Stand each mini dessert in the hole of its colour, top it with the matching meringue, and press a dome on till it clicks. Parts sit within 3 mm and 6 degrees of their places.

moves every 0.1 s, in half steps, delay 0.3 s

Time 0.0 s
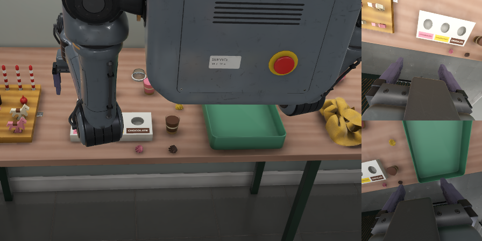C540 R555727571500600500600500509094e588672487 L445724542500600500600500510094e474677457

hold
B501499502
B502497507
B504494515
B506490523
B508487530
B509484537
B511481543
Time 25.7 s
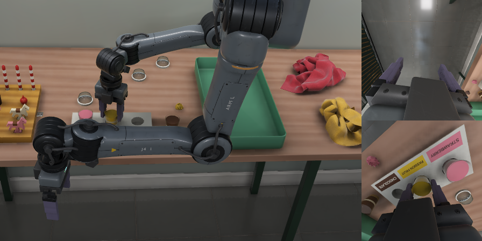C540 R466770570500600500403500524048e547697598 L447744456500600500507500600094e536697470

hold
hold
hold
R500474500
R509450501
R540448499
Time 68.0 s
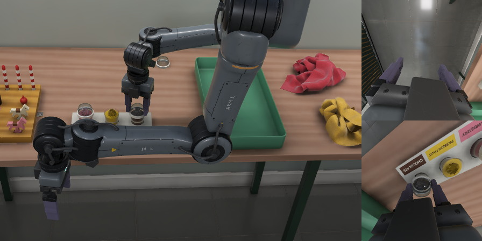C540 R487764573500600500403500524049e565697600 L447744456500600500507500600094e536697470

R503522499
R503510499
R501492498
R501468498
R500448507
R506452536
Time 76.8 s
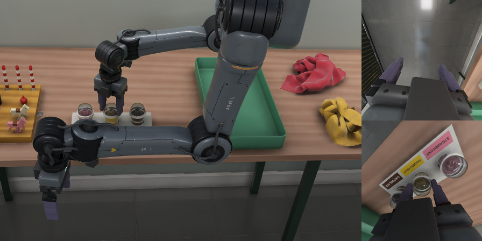C540 R466763570500600500406500534050e549697594 L447744456500600500507500600094e536697470

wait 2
R500508500
R500514500
R501520498
R501522498
R501524498
hold
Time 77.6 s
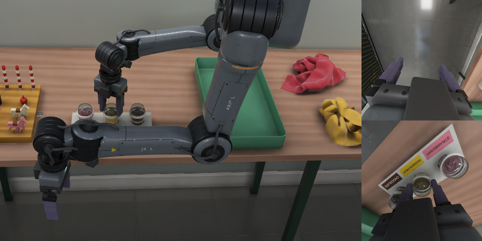C540 R466764570500600500406500534050e548697595 L447744456500600500507500600094e536697470

hold
R503510499
R503494499
R501472498
R498450499
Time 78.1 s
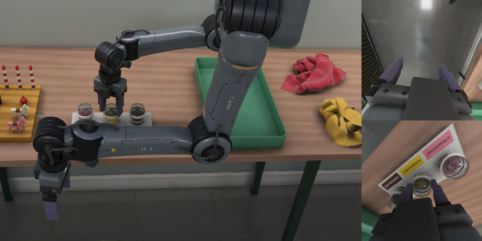C540 R466764570501600500406501534050e548697594 L447744456500600500507500600094e536697470

R487432502
R476424502500500500513
R466442503
R464470502
R477488503
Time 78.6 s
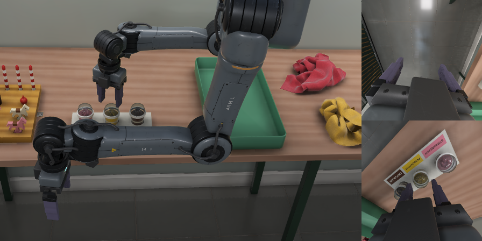C540 R464752570500600500406500534050e550698588 L447744456500600500507500600094e536697470

hold
hold
hold
hold
hold
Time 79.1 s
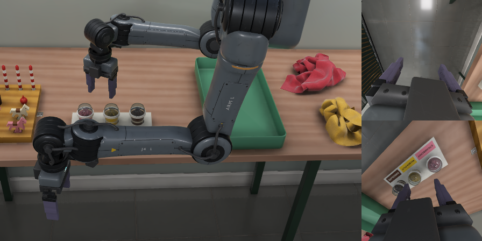C540 R459746571500600500406500534063e544696583 L447744456500600500507500600094e536697470

hold
hold
hold
hold
hold
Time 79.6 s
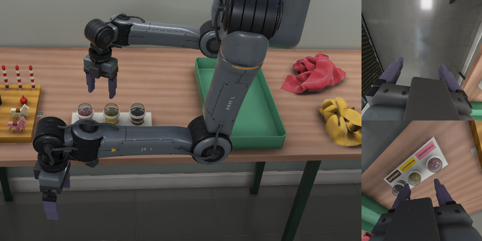C540 R459746571500600500406500534063e544696583 L447744456500600500507500600094e536697470

hold
hold
hold
hold
hold
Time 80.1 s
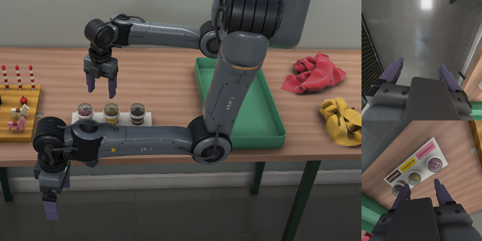C540 R459746571500600500406500534063e544696583 L447744456500600500507500600094e536697470

done
